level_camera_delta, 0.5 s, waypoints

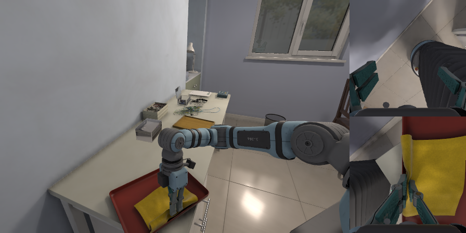R 3 482 353, 5 98 -18, -59 17 79, 4. L 330 438 -237, 0 100 0, -39 0 92, 120. Camera 1277, 0 42 91, 100 -1 0

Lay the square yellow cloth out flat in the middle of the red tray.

R500500500499500500523
